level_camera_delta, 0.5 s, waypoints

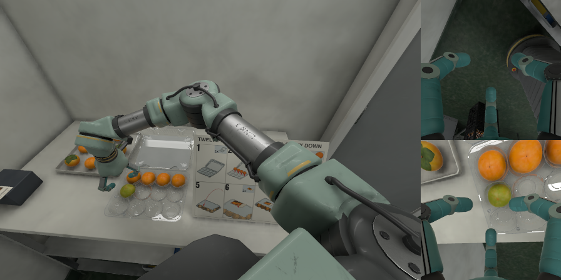R -321 520 376, -16 97 19, 63 24 -74, 56, tips 0 -36 137, 31 18 137, -31 18 137. L -592 493 -11, 0 100 0, 45 0 89, 66, tips 0 41 146, 35 -21 146, -35 -20 146. Base. Head -33 42. Camera 631, 0 67 74, 100 0 0

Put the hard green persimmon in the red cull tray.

R499504498500500500499t500501500i501500500m500500500 L501500501500500500501t500499499i500500500m500500500 B500500500 E501500
